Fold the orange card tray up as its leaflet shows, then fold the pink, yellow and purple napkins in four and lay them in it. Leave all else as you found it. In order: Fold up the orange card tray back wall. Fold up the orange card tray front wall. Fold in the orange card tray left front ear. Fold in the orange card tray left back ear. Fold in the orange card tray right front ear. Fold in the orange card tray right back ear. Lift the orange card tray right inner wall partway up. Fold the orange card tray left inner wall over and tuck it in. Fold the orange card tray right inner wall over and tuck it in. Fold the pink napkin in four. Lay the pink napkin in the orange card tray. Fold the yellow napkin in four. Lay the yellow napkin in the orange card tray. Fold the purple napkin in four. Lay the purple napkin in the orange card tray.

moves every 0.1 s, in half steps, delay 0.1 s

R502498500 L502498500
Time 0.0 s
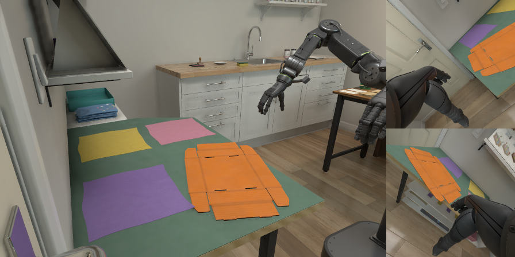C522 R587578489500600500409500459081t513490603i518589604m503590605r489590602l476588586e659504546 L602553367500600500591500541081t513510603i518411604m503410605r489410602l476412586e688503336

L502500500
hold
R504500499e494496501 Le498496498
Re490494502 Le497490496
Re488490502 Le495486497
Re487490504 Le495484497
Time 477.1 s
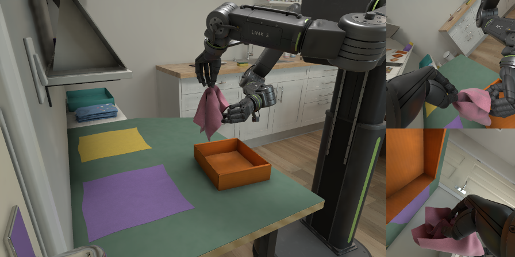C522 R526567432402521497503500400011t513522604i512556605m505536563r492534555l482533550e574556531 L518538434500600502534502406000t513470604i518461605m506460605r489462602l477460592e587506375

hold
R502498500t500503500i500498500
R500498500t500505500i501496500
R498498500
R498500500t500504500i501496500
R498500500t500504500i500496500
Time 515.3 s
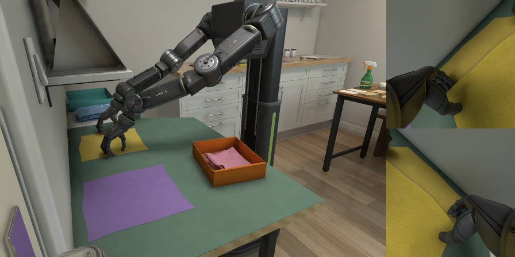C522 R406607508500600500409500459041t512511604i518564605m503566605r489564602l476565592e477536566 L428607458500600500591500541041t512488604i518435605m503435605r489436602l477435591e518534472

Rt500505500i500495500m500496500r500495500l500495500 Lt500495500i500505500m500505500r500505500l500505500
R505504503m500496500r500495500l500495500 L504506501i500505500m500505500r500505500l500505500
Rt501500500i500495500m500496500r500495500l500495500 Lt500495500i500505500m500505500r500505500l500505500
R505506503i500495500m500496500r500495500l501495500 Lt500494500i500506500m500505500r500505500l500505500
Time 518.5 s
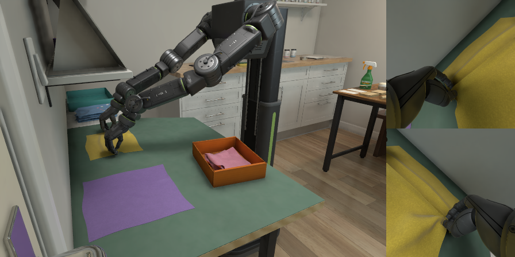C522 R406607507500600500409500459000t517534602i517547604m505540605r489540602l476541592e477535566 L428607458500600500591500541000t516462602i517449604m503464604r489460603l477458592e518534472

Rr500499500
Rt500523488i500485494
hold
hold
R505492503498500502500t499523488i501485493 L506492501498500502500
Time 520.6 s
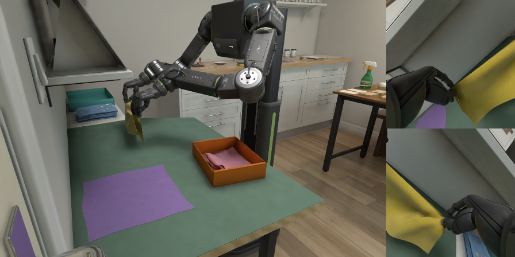C522 R430573518468593485415464462000t518539602i521549606m504532602r489539602l476540592e487551605 L452573469468593485585536539000t517460601i518448605m504469602r489461602l477460592e552543448

R571492535 L573492534
R573494534 L573494534e543504489
R573494536e525506540 L575496534e541502489
R573496536 L575496534
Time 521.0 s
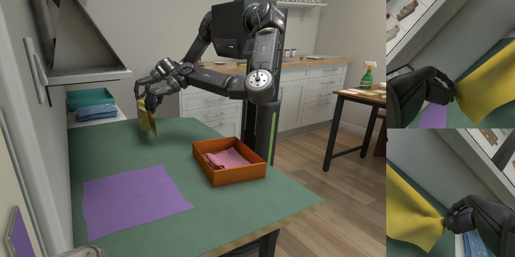C522 R442572524468593485415464462000t518539602i521549606m504532602r489539602l476540592e492553612 L464572475467593485585536539000t517460601i518448605m504469602r489461602l477460592e560545447

R573498536 L575500534
R573502534 L575500534
R571502535e558518529 L572502532e548512508
R560502528e568524519 L562502528e547520516
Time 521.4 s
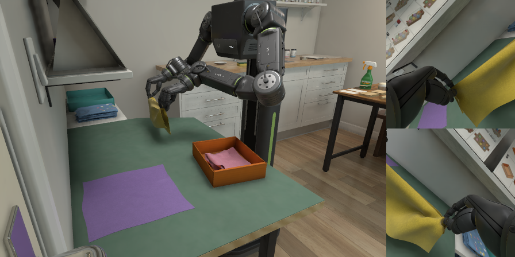C522 R455571530467593485415464462000t518539602i521549606m504532602r489539602l476540592e497555619 L477571481468593485585536539000t517460601i518448605m504469602r489461602l477460592e567545446

R546502523e567524511 L548502522e544522523
R529502515e543516505 L529500513500500500500e530518519
Re523508502
hold
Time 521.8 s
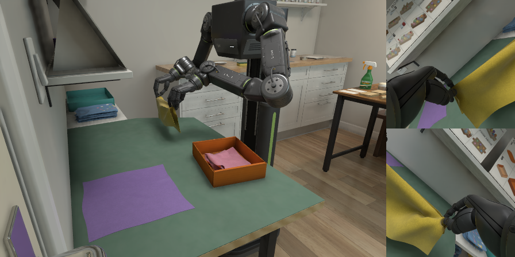C522 R462572533468593485415465462000t518539602i521549606m504532602r489539602l476540592e508558621 L485572484468593485585536539000t517460601i518448605m504469602r489461602l477460592e575549449

hold
hold
hold
hold
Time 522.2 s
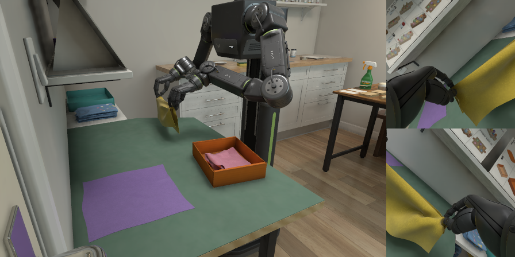C522 R462572533468594485415465462000t518539602i521549606m504532602r489539602l476540592e509559621 L484572484468593485585535539000t517460601i518448605m504469602r489461602l477460592e575549449

hold
hold
hold
hold
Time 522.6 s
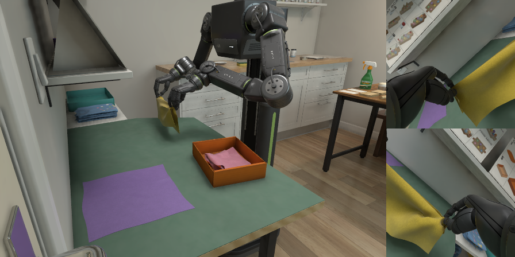C522 R463572533468594485415465462000t518539602i521549606m504532602r489539602l476540592e509559621 L485572484468593485585535539000t517460601i518448605m504469602r489461602l477460592e575549449

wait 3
R500508500e508504497 L500508500
R498518498502500498500e517508495 L498520500502500498500e510510512
R496534499e527512491 L496534499e516516522
R493544497503500495500e523510492 L493544497503500495500e514516522
R485546492503500493500 L487546494503500493500e500512514
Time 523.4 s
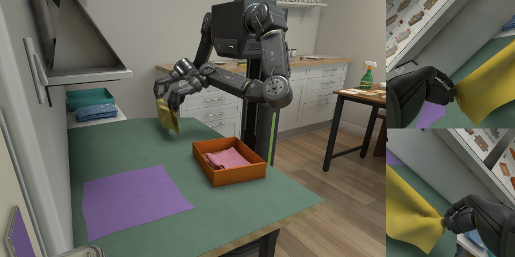C522 R462575533469594486414466461000t518539602i521549606m504532602r489539602l476540592e511560621 L484575484469594486586534539000t517460601i518448605m504469602r489461602l477460592e576550451

R476542488505500491500 L478544490505500491500
R465534484506500487500 L465534484506500489500
R458528481508500485500 L458528481508500485500
R456524479507500483500 L456524479509500482500
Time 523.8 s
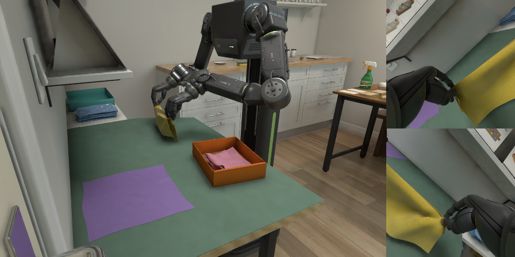C522 R458583531474596488413471460000t518539602i521549606m504532602r489539602l476540592e511561617 L480583482473596488587529539000t517460601i518448605m504469602r489461602l477460592e575552453

R454522479509500480500 L456522479509500480500
R454522479509500480500 L454522479511500480500
R454522479511500480500 L454522479511500480500e440484492
R456526479508500478500 L456524479510500478500e439480490
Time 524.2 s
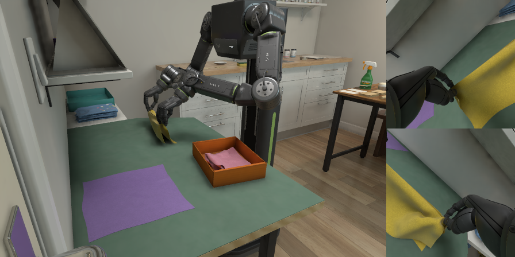C522 R450587527485599493410484459000t518539602i521549606m504532602r489539602l476540592e504560610 L473587479485599493590517541000t517460601i518448605m504469602r489461602l477460592e567552454

R458528481510500478500e449480460 L458526479510500478500
R461532482510500478500e449478460 L458530481510500478500
R461532484510500478500 L461534482510500478500
R461534484510500478500 L463536484510500478500
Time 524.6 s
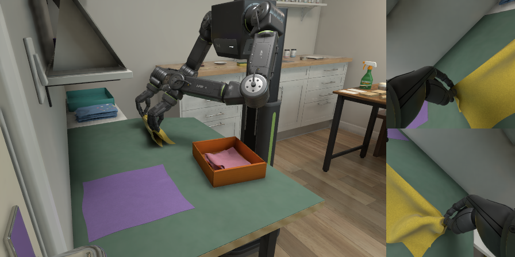C522 R443593524498600500409498459000t518539602i521549606m504532602r489539602l476540592e496557603 L465592475498600499591502541000t517459601i518448605m504469602r489461602l477460592e556549453

R461536482510500478500 L464536482510500478500
R463538484510500478500i496480491 L464538482510500478500
R467538485508500478500 L467538483510500478500
R474534488507500483500 L471534487509500482500
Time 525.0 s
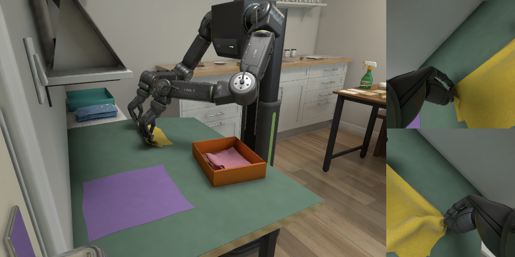C522 R436599521512599506410514459000t517539602i520549606m504533602r489539602l476540592e490554594 L459599473513599506590486541000t517459601i518448605m504469602r489461602l477460592e547547456

R478526492506500487500 L480526491506500487500i499516494
R489514496 L491514493
R496506501502500498500 L497504496
R500500502 L502500500500500500500
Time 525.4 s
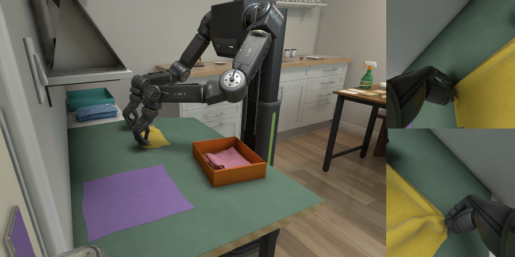C522 R433604519522597510412524460000t516539602i516550606m504532602r489539602l476540592e486552587 L455605471522597510588476540000t517459601i518448605m504469601r489461602l477460592e540546460

hold
hold
hold
Rt499517491i500482492m500498499 L502498500t499485492i499514495m499500500
Rt499513494i501484494m500499500 Lt498489494i499512496m500499500
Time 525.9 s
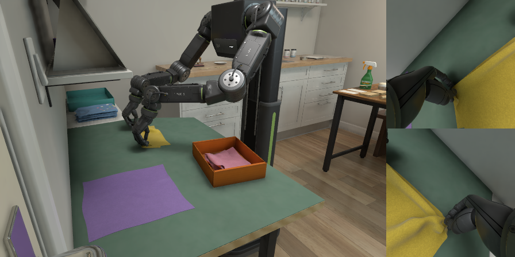C522 R432605519522597510412524460000t516539602i516550606m504532602r489539602l476540592e486551587 L454605471522597510588476540000t517459601i518448605m504469601r489461602l477460592e539546460

Rt498510495i502485494m500500501 Lt498491496i499510497m500499501
Rt498508496i503486495 Lt497493497i499509497m500498501
Rt496507497i499487495m500501500 Lt497495498i500508498
Rt496506498i498488496 Lt497496498m500497502
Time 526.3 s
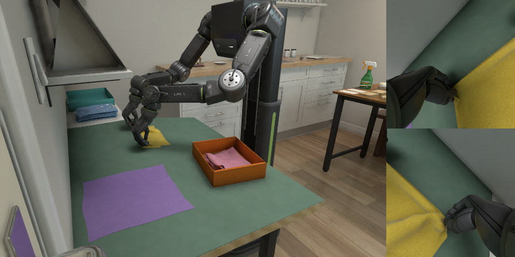C522 R432605519522597510412524460000t518539602i519550606m504532603r489539602l476540592e486551587 L454605471522597510588476540000t517459601i517448605m504469601r489461602l477460592e539546460

Rt496505498m500502501 Li500507498
Ri499489496 Lt497497498
hold
Rt496504498 Lt497497499
L500500500i500506498
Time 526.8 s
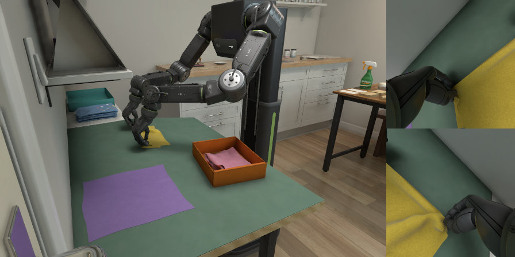C522 R432605519522597510412524460000t518539602i518550606m504532603r489539602l476540592e486551587 L455605471522597510588476540000t517460601i518448605m504468602r489461602l477460592e539546460

Lt497497499
R500500502
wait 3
Lt496504502i500502500m500497501r500497500l499498500
Rt496504499
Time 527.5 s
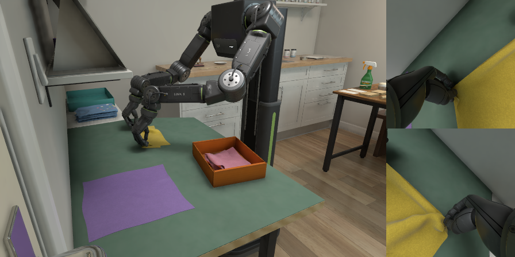C522 R432605519522597510412524460000t518539602i518550606m504532603r489539602l476540592e486551587 L454605471522597510588476540000t517460602i518448605m504468602r489461602l477460592e539546460

hold
Li500503500m500497501r500497500l499497501
Ll499497501
Li500504499r500497500l499497501
Li499505499m500497501l500497500
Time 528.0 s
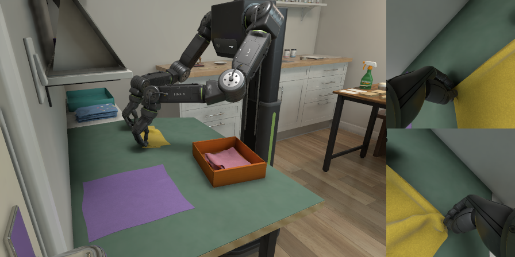C522 R432605519522597510412524460000t517539602i518550606m504532603r489539602l476540592e486551587 L454605471522597510588476540000t517461603i518448606m504467601r489457602l475456592e539546460

R502498500 Lr500497500
Ll500497500
Li500505498m500497500r501497500l499496501
Ll499496501
